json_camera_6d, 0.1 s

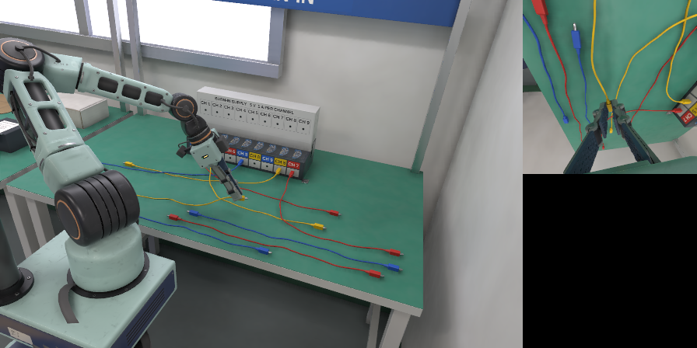R -73 51 1094, 45 78 44, 4 -50 86, 11. Base. Camera 674, 6 -86 -50
{"arm": {"position": [-0.073, 0.051, 1.094], "rotation": [-0.894, 0.370, 0.254, 0.036, -0.505, 0.863], "gripper": 0.011}, "base": [0.000, 0.000, 0.000]}

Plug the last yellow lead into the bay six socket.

{"arm": {"position": [-0.072, 0.029, 1.111], "rotation": [-0.887, 0.442, 0.130, -0.129, -0.509, 0.851], "gripper": 0.000}, "base": [0.000, 0.000, 0.000]}
